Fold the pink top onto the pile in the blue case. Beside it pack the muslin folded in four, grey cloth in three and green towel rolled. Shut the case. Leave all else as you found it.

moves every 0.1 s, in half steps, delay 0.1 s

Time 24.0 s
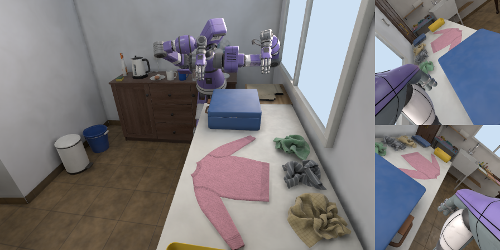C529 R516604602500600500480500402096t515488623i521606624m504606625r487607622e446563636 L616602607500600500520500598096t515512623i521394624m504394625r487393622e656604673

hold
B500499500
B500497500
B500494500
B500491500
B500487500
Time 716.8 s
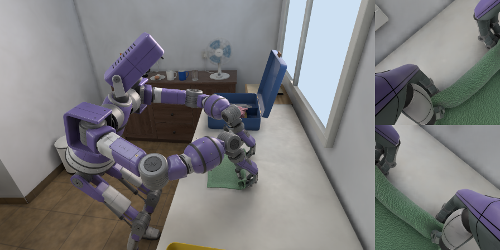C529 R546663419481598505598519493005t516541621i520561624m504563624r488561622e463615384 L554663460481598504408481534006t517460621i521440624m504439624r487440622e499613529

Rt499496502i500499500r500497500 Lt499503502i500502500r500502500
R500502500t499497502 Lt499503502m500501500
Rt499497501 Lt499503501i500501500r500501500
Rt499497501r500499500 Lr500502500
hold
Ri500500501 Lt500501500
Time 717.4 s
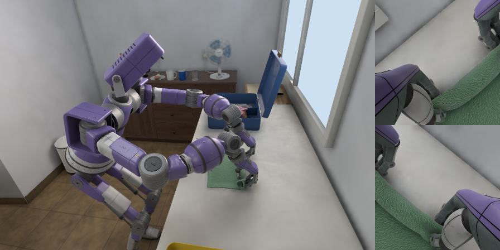C529 R546663419481598505598519493012t515535624i521560624m504562625r488557622e463615384 L554663460481598503408481534010t515466623i521441625m504440624r487444621e499613529

Rt500499500 Lt500501501m500500501
R498500499497500495500t500499500r500499500 L500500500500500494500i500499501
R498498499493500483500 L500498500499500483500i500499500e498496520
R496496501491500474500 L497498501497500476500i500501500r500501500
R494496500494500473500 L497494501494500473500t500499500m500501500
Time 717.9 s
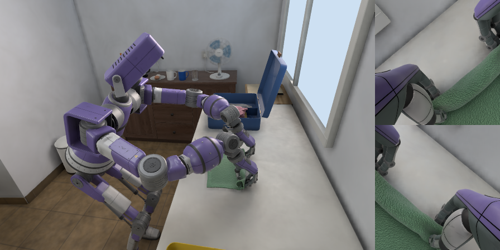C529 R546663418489599502599511493013t515534624i521560625m504562625r488556622e461616381 L555663460489599503407488534012t515467624i521440625m504440625r487445621e499612533

R496496501494500471500e474508471 L495496503494500471500r500501500
R497496501494500471500 L496496501494500471500r500501500
R496496501494500471500 L496498501492500470500
R494498500493500469500 L496498501493500469500r500501500
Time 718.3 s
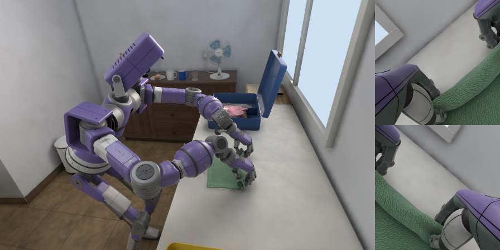C529 R546662419509600497599490493013t515533624i521560625m504562625r488556622e455618375 L555662460509600499407509534011t515467624i521441625m504441625r487446622e497615539

R496498501492500466500 L496498501492500466500
R496500501492500466500 L496500501492500466500
R497500501494500467500 L497500501492500466500
R497500501494500467500 L497500501494500467500e486524517
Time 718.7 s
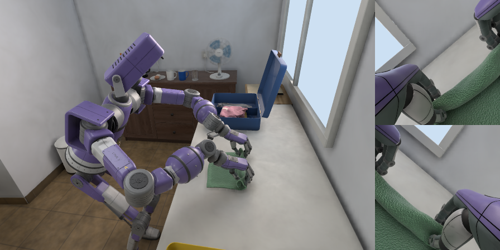C529 R546661418533594492594467494013t515533624i521560625m504562625r488556622e450624372 L555662460533594493412533533010t515466624i521441625m504441625r487446622e494621544

R497502501492500466500 L496502501494502467500
R498502499492500466500e476530497 L497502501492500466500
R498502499492500466500 L498502499492500466500
R498504499492500466500 L498502499492500466500
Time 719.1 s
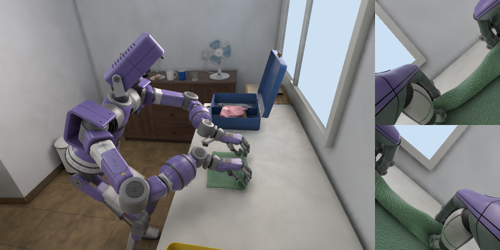C529 R546661419552585488585448496013t515533624i521560625m504562625r488556622e446629372 L555661460552585489421552531010t515466624i521441625m504441625r487446622e491625546

R498504499494500467500 L498504499494500467500
R500504500494500467500 L500504500494500467500e486530498
R500502500493500475500 L500502500496500474500
R499502502 L500500500
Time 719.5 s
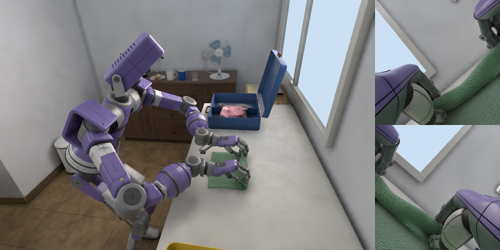C529 R546661418570569484570429499013t515533624i521560625m504562625r488556622e441637373 L555661459570569485436571528010t515466624i521441625m504441625r487446622e488632547

R500500500499500496500
hold
hold
hold
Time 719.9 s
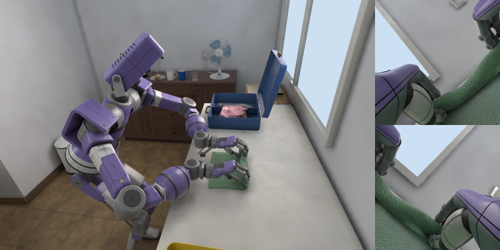C529 R546661418574565483566425500013t515533624i521560625m504562625r488556622e440639374 L555661459574565484440575528010t515466624i521441625m504441625r487446622e487634546

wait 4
R500492500 L499492502499500497500
R497486501501498498500 L497486501497500497500
R496484501501498496500 L496484501497500497500
R496484501 L496484501499500496500
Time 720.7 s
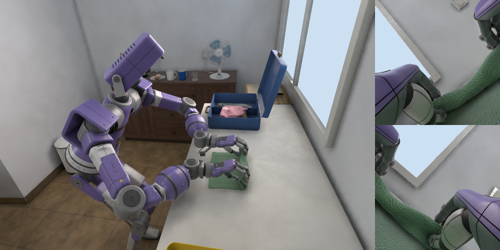C529 R546659418575564484565424500013t515533624i521560625m504562625r488556622e440638373 L555659460575564483441576527010t515466624i521441625m504441625r487446622e487633547

R497484501499500497500e504492495 L496484501
R497484501499500497500e504492495 L497484501499500497500
R497492501499500497500e501496498
L500496500
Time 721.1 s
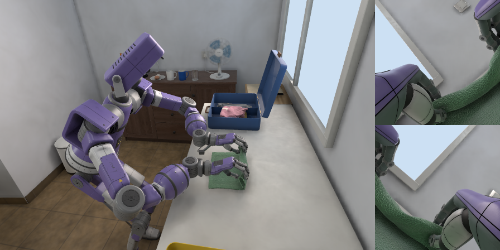C529 R545656419576563484563423501013t515533624i521560625m504562625r488556622e440637372 L554656460577562483443578526010t515466624i521441625m504441625r487446622e487633548

hold
hold
R500500500
R500500500501500503500
R504500499503500511500 L503500499503500511500
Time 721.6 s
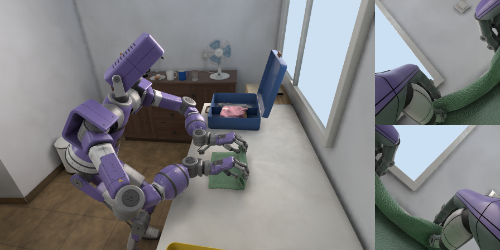C529 R545656419576563484563423501013t515533624i521560625m504562625r488556622e440637372 L554656460576562483443578526010t515466624i521441625m504441625r487446622e487633548

R507500498505502523500 L505500497507502523500
R509500499506502527500 L508500496508502528500e518466497
R509502499508500530500 L509502497508500530500
R509502499508500530500 L509502499507500531500
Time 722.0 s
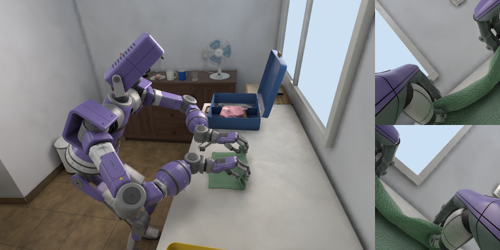C529 R546657418566574485574433498013t515533624i521560625m504562625r488556622e443632372 L555657459566574485432567530010t515466624i521441625m504441625r487446622e490627547

R509500497507500531500 L509500499507500531500
R509502499505500531500 L509500499506500529500
R511502499508500530500e527462502 L511502497506500529500
R511506497507500531500 L514506496507500531500
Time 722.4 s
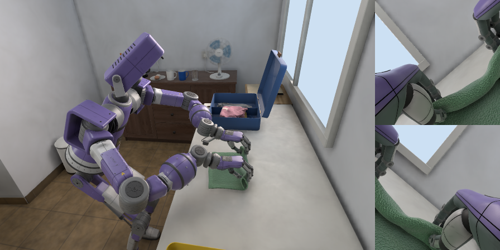C529 R548658418548587489587451495013t515533624i521560625m504562625r488556622e448625372 L556658459548587489419549532010t515466624i521441625m504441625r487446622e493622545

R514508496506500533500 L516508497508500534500
R518510497508500534500 L516510497508500534500e517466474
R518512497508500534500 L516512497508500534500
R518512497508500534500 L518512497508500534500
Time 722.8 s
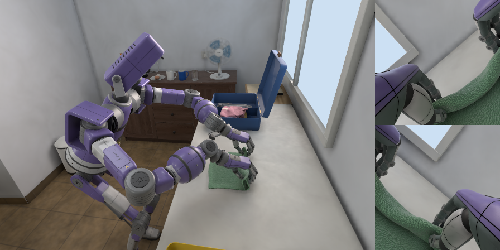C529 R550660418529595493595471493013t515533624i521560625m504562625r488556622e453621374 L558660459529595494411530534010t515466624i521441625m504441625r487446622e496617541

R516510497508500534500 L516510497506500533500
R509504497506500521500 L509506497504500520500
R503502499
hold
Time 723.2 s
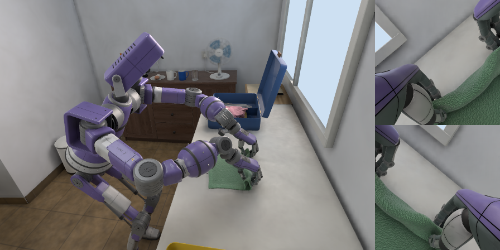C529 R552662417507600499599493492013t515533624i521560625m504562625r488556622e459616379 L561662458508600499407508535010t515466624i521441625m504441625r487446622e498613534

R499500502
hold
hold
hold
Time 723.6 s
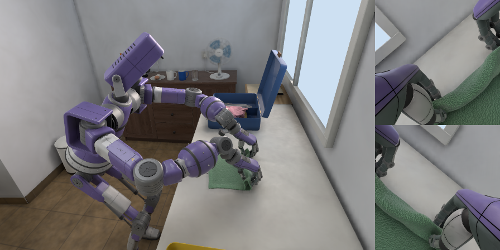C529 R552662417508600499599492492013t515533624i521560625m504562625r488556622e459617379 L561662458508600499407508535010t515466624i521441625m504441625r487446622e498613535

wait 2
Rt500498501i500502500m500501501r500502500 L500500500499500502500t500501500i500499500m500499500r500498500
Rt500491501i501509500m500508501r499510500 Lt499508501i500491501m500491501r500490501
Rt500484500i501516500m500515500r500518500 Lt499516500i500483500m500483500r500479501
Rt500484500i500516500m500515500r500520500 Lt500517500i500482500m500483500r501483500
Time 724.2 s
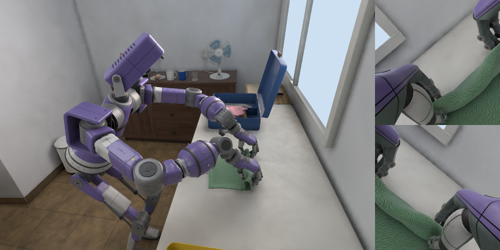C529 R552662417508600499599492492024t515528625i521566625m504567626r487563622e459617379 L560662458508600498407508535020t515471625i521436626m504435626r487440622e498613534

Lm500489499
Lr500492499
hold
hold
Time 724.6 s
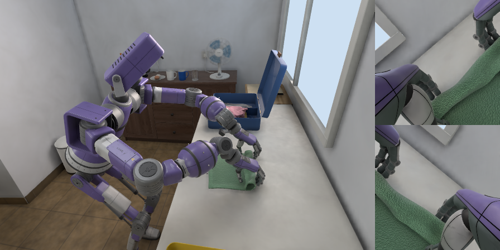C529 R552662417508600499599492492049t515515624i521579625m504579625r487579622e459617379 L561662458508600498407508535049t515485625i521421626m504421625r488422622e498613534

Lr500498500
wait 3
R499500502499498502500 L500498500
R497498503500498506500 L497496501501498504500
R495490503500500506500 L496488501501498509500
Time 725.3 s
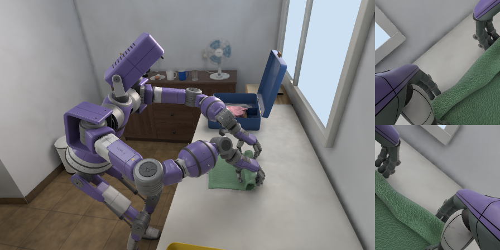C529 R552662417507600499600493493050t515515624i521579625m504579625r487579622e460616380 L560662458507600498407507535050t515486625i521421626m504421625r488420622e498613534

R493478502501500504500 L493478502
R491468503501500504500 L491468501501500504500
R489460503 L489462503
R486458504e499474489 L486458504
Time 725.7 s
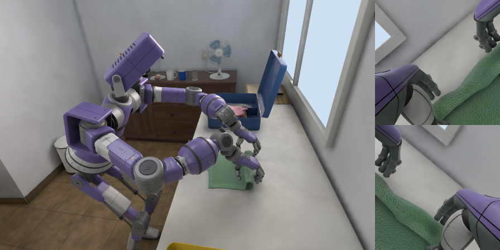C529 R550658418504600499600496493050t515515624i521579625m504579625r487579622e460614379 L559658458503600499406503534050t515486625i521421626m504421625r488420622e498611534

R482462503501500503500 L484460505501500503500e501478511
R478464504501500504500 L478464504501500504500e501474511
R475468505501500504500 L474468504501500504500
R469478507501500504500 L467480506501500504500
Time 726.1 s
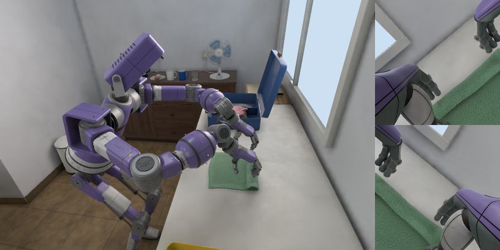C529 R546649419501600499600499493050t515515624i521579625m504579625r487579622e459609377 L555649459501600499406501534050t515486625i521421626m504421625r488420622e499606537

R462488509 L462488509
R457498510 L460498508
R457502510 L459502510
R458504508 L457504510
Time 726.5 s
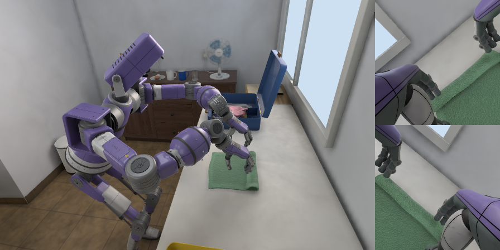C529 R538647421500600500600500493050t515515624i521579625m504579625r487579622e456609373 L547647461500600500406500534050t515486625i521421626m504421625r488420622e498606542

R460504508 L457504510
R460506508 L458506508
R457508510 L460508508
R462510509 L462510507e495498515
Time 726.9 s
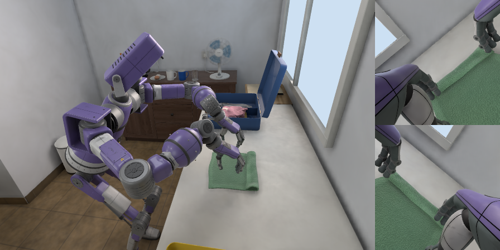C529 R529648422500600500600500493050t515515624i521579625m504579625r487579622e452610369 L538648463500600499406500534050t515486625i521421626m504421625r488420622e496607546

R470508508 L471508506
R482506503 L482504505
R491502501
hold
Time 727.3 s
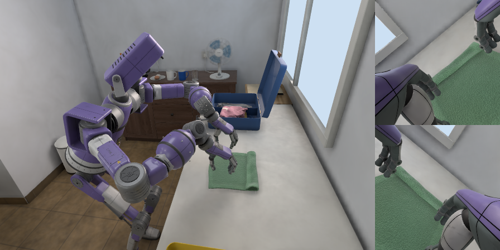C529 R524649424500600500600500493050t515515624i521579625m504579625r487579622e450611368 L533649464500600500406500534050t515486625i521421626m504421625r488420622e496607548

R500500500
hold
R499506502 L496506501
R495516503 L491516501
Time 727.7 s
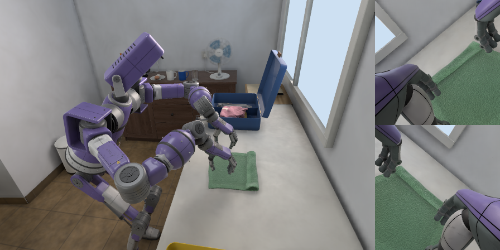C529 R523650424500600500600500493050t515515624i521579625m504579625r487579622e450611368 L532649464500600500406500534050t515486625i521421626m504421625r488420622e496607548

R489528503 L484528503
R487536502e491512495 L480536504
R485540502e489512495 L478540504
R485542502 L478542504
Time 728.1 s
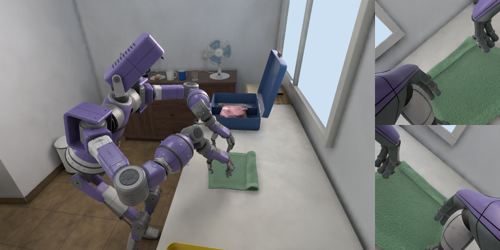C529 R521657424500600500600500493050t515515624i521579625m504579625r487579622e448614367 L528656465500600500406500534050t515486625i521421626m504421625r488420622e494611549

R487536502 L480538504501502498500
R489530503 L484530503
R492520504 L489520503
R497508501
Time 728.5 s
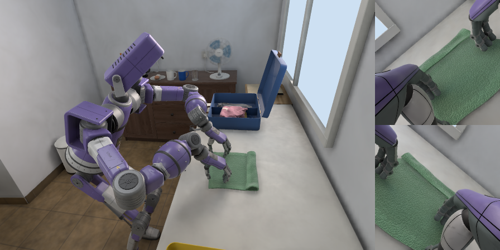C529 R518663425500600500600500493050t515515624i521579625m504579625r487579622e446617367 L525663466501600500406501535050t515486625i521421626m504421625r488420622e493614550

hold
R500500500
hold
R500502500 L502502501
R498504499 L504504499
R498506499 L504508499
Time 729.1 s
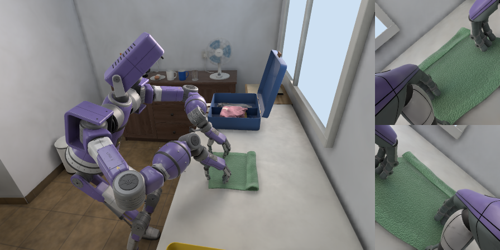C529 R518664425500600500600500493050t515515624i521579625m504579625r487579622e446618367 L525663466501600500406501535050t515486625i521421626m504421625r488420622e493615550

R500508500 L501508498
R500506500 L498506499
hold
hold
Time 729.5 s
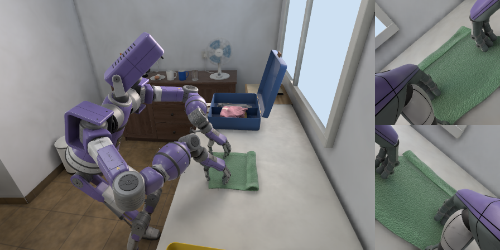C529 R518664425500600500600500493050t515515624i521579625m504579625r487579622e446618367 L525664466501600500406501535050t515486625i521420625m504421625r488420622e493615550

hold
R500504500 L500504500
hold
R500504500500500500500t500499500 L500504500
R500506500i501500500 L500506500i501501500
Lm500500501
hold
R500506500m501501500 L500506500t500501500m499499501
Lt500501499
Rm500501500
Lm500499500
Rt499499500
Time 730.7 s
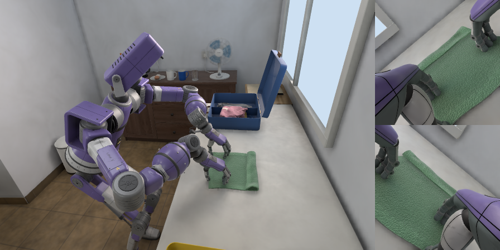C529 R518665425501600500600499493050t515514624i521579625m504579625r487579622e446618367 L525665466501600500406501535050t515486624i521421625m504421625r488420622e493615550

hold
Ri500501500
Rt500505500i500495500m500496500r500495500 Lt500495501i500505500m500505500r500505500
R500506500
Rt500505500m500496500r500494500 L500508500i500505500m500505500r500505500
Rt500504500i500495500m500496500r500494500 Lt500496500i500505500m500505500r500505500
R500508500t500504500i500495500m500496501r500494500 L500506500t500496500i500505500m500505500r500505500
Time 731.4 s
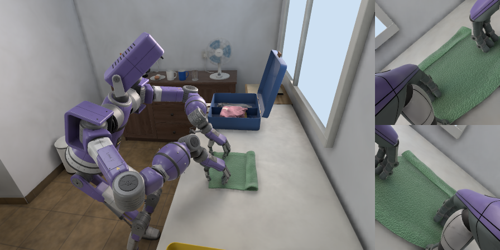C529 R518665425501600500600499493042t515519624i521575625m504575625r487573622e446618367 L525665465501600500406501535042t515482625i521425625m504426625r488426622e493615550

Rt500504500i500495500m500496501r500494500 Lt500495500i500505500m500505500r500505500
Rt500504500i500495500m500496500r500494500 Lt500495500i500505500m500505500r500505500
Rt500505500i500495500m500495500r500494500 Lt500495500i500506500m500504500r500505500
R498506499t500505500i500495500m500495500r500494500 Lt500495500i500506500m500504500r500505500
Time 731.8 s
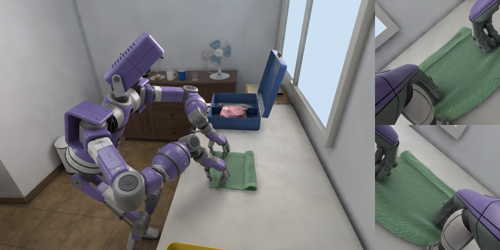C529 R518665425501600500600499493034t515522624i521571625m504571625r488566622e446618367 L525665465501600500406501535032t515478625i521430626m504431625r488431622e493615550

Rt500505500i500495500m500496500r500494500 Lt500495500i500506500m500504500r500505500
R498508499t500505500i500494500m500495500r500494500 L499508502t500495500i500506500m500504501r500505500
Rt500505500i500494500m500496500r500494499 Lt500495500i500506500m500504501r500505500
Rt500505500i500494500m500496500r500494499 L499506502t500495500i500507500m500505500r500505500
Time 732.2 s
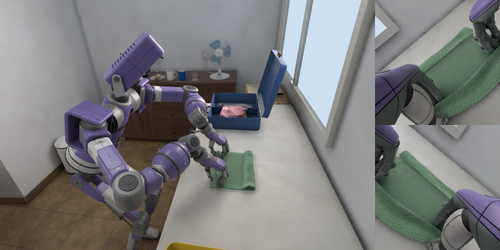C529 R518665425501600500600499493021t515528625i521564626m504564625r487558622e446618367 L525664465501600499406501535020t515472625i521437626m504437625r488439622e493615550

Rt500506500i500494500m500496501r500494500 Lt500494500i500507500m500506500r500505500
Rt500506499i500493499m500496500 Lt500494500i500508499m500505500r500505500
R498506499t500506500i500493500m500495500r500495500 Lt500494500i500508499m500505500r500505500
Rt500506500i500493500m500495500r500495500 Lt500494500i500508499m500506500r500505500
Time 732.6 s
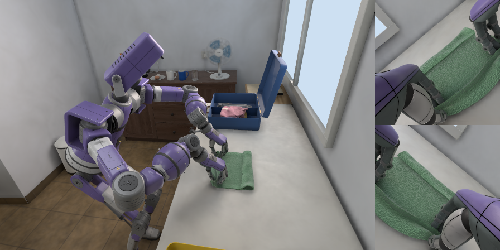C529 R518665425501600500600499493010t515534625i522558626m504560625r487551622e446618367 L525664465501600499406501535008t515466625i521444626m504443626r488445622e493615550

Ri499492499m500495500 Lt500492499i500508499m500506500r500505500
Rt500508499i499492498m500494500 Lt500496499i499503499m500506499r500505500
Rt499504499i499496499m500494500 Lt500488497i499508498m500504498r500504500
Rm500494500 Lt502473490i498514494m500507496
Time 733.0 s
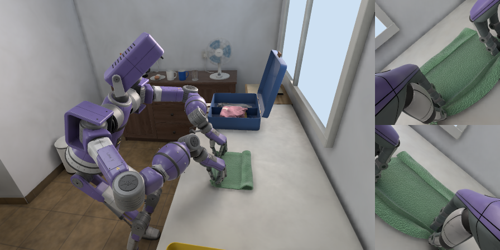C529 R518664425501600500600499493005t515535626i521555627m504554626r487547622e446618367 L525664465501600499406501535004t515466626i521448626m504446626r487451622e493615550

Rm500493499 Lt504461482i498521490m501511494
Rt501514496i500491497m500497498 Lt505458479i497525488m501512494
Rt502528490i499483493m500494495
Rt504539481i498476489m501490493 Lt505459479
